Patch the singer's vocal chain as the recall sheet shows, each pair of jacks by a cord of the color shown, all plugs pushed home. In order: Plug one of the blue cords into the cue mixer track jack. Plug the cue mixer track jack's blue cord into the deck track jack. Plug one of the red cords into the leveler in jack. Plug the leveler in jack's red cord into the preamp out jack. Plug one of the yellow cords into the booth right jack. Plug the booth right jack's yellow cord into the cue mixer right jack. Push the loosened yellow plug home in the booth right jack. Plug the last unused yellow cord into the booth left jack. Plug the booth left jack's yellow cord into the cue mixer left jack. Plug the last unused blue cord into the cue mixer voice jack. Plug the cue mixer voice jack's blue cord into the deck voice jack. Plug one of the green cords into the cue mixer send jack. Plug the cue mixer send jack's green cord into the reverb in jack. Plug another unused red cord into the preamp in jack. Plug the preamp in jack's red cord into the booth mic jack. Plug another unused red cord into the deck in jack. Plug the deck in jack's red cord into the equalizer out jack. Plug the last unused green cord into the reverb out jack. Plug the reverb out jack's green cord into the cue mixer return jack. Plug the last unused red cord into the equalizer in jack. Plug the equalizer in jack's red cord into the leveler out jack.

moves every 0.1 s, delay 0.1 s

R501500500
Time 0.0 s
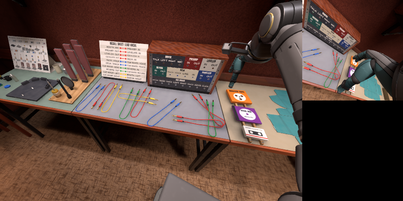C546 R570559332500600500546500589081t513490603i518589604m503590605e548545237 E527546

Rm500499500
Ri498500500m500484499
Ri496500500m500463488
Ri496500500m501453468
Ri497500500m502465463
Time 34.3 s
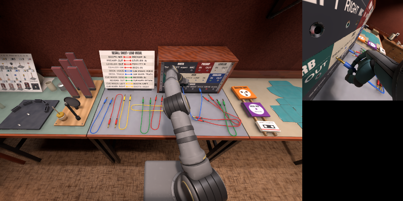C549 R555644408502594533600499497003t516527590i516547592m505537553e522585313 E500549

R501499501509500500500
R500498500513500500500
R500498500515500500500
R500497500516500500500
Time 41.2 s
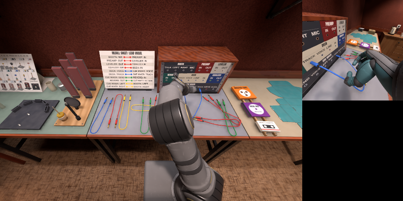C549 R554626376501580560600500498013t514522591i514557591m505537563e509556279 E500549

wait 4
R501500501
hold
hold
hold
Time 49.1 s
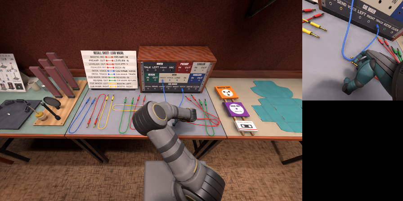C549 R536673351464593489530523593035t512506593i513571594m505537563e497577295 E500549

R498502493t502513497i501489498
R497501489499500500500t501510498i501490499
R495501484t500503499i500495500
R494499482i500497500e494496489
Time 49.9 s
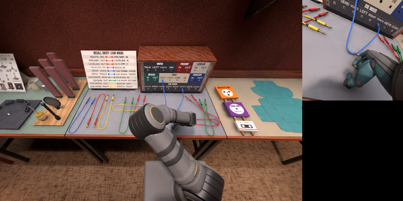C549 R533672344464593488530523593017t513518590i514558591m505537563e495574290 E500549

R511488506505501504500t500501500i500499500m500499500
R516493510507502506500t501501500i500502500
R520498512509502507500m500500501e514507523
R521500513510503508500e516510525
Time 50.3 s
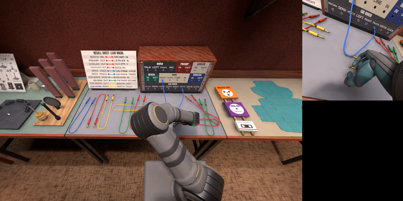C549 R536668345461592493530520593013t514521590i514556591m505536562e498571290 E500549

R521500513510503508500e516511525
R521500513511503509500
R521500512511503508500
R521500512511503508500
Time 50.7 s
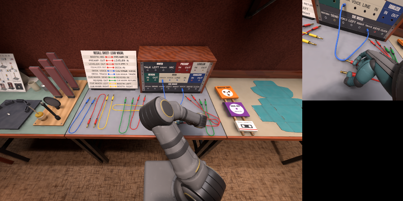C549 R542667349452588504531513594014t514521590i514558591m505536563e503574298 E500549

R520500512511502508500
R520501512510502508500
R518501511508502506500
R516500510506502505500
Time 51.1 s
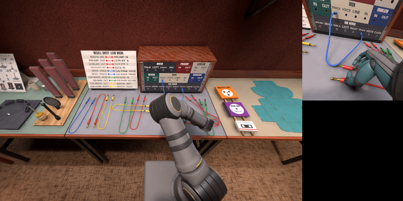C549 R548667353445582516533504594014t514521590i514558591m505537563e511578306 E500549

R511500507504501503500
R509500505503501502500
R505500503
R503500502
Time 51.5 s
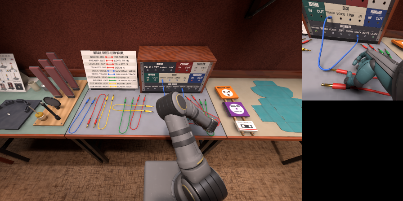C549 R552667356442578521535500594014t514521590i514558591m505537563e516580309 E500549

hold
hold
hold
R498502501t500502500i500498500
R495504502t500505499i500495499m500500499e497506501
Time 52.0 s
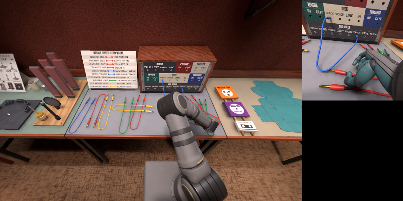C549 R553667357441578522535500594014t514521590i514558591m505537563e517580310 E500549

R490509504500499501500t500502500i500499500m499500500e493506501
R487512505t500503499i500497499m500500499e493509502
R486516505500498501500t501510496i502491496m500500498
R488517504t500499500i500499500m500500501
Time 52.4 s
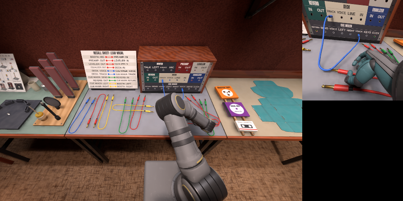C549 R550670358441578522534500594008t515525589i515554590m505536562e515582310 E500549

R492516503t501504499i501495499m500500499
R496513501t500495503i499504503m500500501
R498509501m500500501
hold
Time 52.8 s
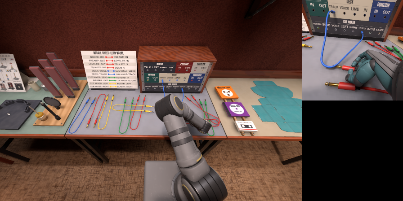C549 R547675359440577521533500594005t515527590i515552591m505536561e515586311 E500549

R500503500
Rt499499500
hold
Rt499498500
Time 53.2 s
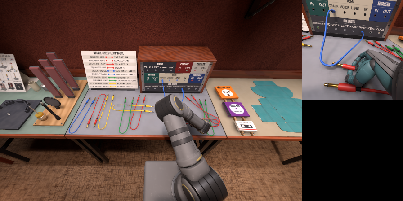C549 R547676359440577521533500594007t515525590i515553591m505536562e515586312 E500549

Ri499502500
Rm500501502
Rt498499501
hold
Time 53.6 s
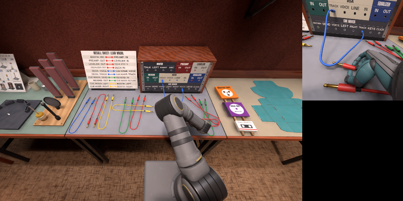C549 R547676359440577521533500594009t515524590i515554591m505537562e515586312 E500549

Ri499501501
hold
Rt499504500i500496501m500499500
hold
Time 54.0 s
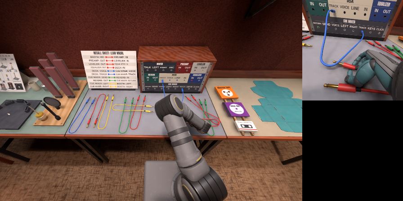C549 R547676359440577521533500594009t515525591i515555591m505537563e515586312 E500549

Rt500504500i501495500
Ri501495500m500501500
Rt499497500i500497500
Rt500501499i501496498
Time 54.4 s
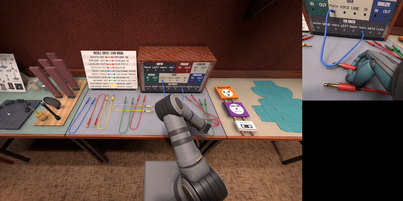C549 R547676359440577521533500594003t515528591i515550592m505536562e515586312 E500549

Rt500507497i501492496m500500498
Rt501510495i502490494m500500497
Rt501510496i502490495
Rm500500497
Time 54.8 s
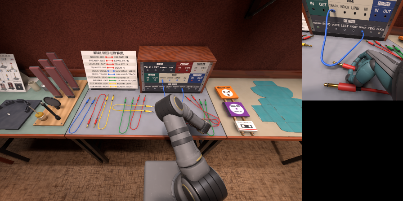C549 R547676359440577521533500594002t515528590i516548591m505537559e515586312 E500549

hold
Rt500510495m500500497
hold
hold
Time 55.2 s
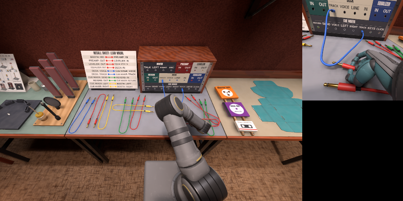C549 R547676359440577521533500594002t516528590i518547591m505537556e515586312 E500549

Rm500500498
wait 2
R503500500m500501498
R507499499
R514497497
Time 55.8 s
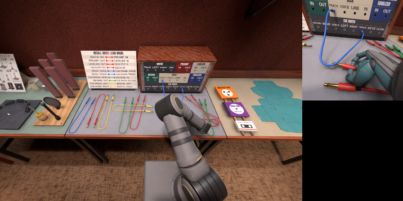C549 R547676359440577521533500594002t515528590i518547591m505537553e515586312 E500549

R521493495
R527485490501502502500t501507497i499494497e513496503
R531476487502505505500t501504498i498496499e517492502
R533464486503508509500e519485499
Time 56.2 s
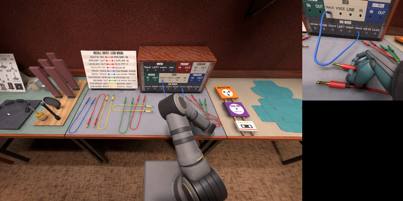C549 R554673357440577522534500594002t514528590i517547591m505538552e518586313 E500549

R533454488505512512500e521477495
R532446492507514515500e522471490
R530443495509517517500e521468486
R529442497511518518500e519468484
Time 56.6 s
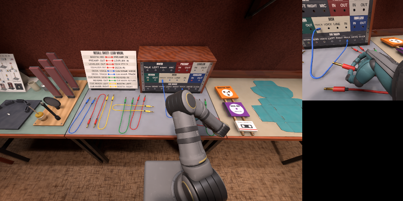C549 R564658353434567534546500589003t515528590i516548592m505538552e524580312 E500549

R528442498513519519500e516468481
R527443498514520519500e514469479
R526445499515520519500e511470477
R525446499516521518500e508471474
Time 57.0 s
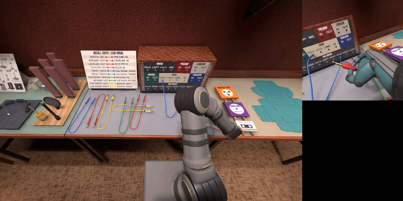C549 R573639353432546557564500577003t515528590i515548592m505538552e530569306 E500549

R523447499517521516500e505472472
R522448499518521515500t499505498i501495497e502472469
R520448499519520514500e501473466
R518448500520520513500e500474463
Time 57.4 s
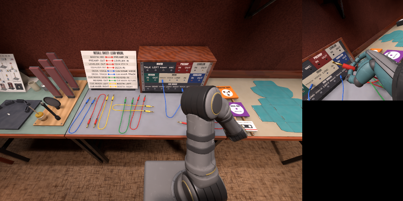C549 R581621354442521579581500559003t514528590i516548591m505538552e532560297 E500549

R517447500521521512500t500506498i501494497e500475458
R516446500522521511500t501507497i501493496e501476455
R515445500522521509500t501508497i501492496e505478451
R514443500523521508500t501509496i502491495e512480447
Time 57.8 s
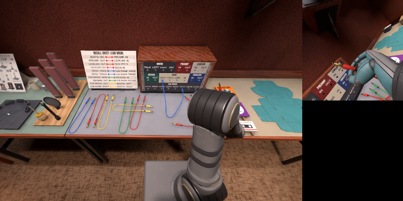C549 R587602354461494592592500539003t513528590i515547591m505538552e532551284 E500549

R512442500523521507500t501510495i502490494e527482440
R512441500523520506500t502511495e545488437
R513440500522520505500e548495446
R514438500521519503500i500492495
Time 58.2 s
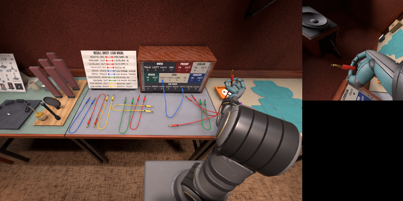C549 R592582354484468593599499517002t513528590i518546590m505538552e539545265 E500549

R513436500520518502500
R512434500519516500500
R512434501517514500500
R512434501512511500500
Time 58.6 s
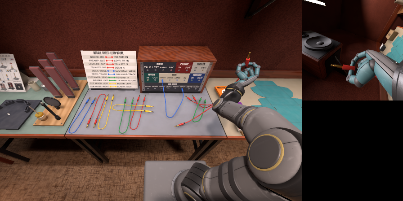C549 R596561354503448585600500497002t513528590i518546590m505538552e549545255 E500549

R513435501508507500500
R513435500
R513436499
R511442499
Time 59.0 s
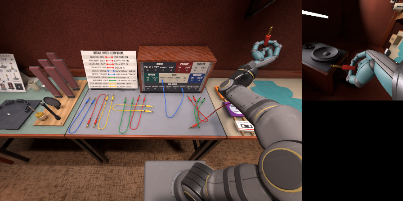C549 R601539354509440580599501489002t513528590i518546590m505538552e552546250 E500549

R509451499
R507463500e505502495
R505473501
R504482501
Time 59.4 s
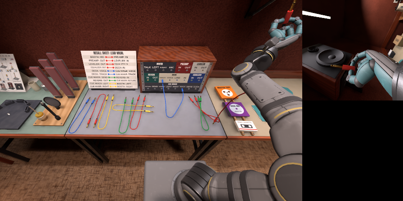C549 R604524354509440579599501489002t512528590i518546590m505538552e555547246 E500549

R503489501
R501494501
R501497501
hold
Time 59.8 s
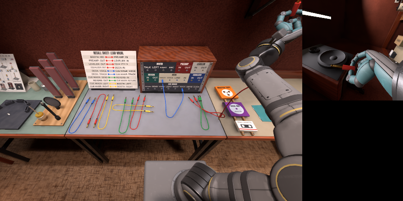C549 R604520354509440579599501489002t512528590i518546590m505538552e555547246 E500549

hold
hold
hold
Rt504511495i499492496
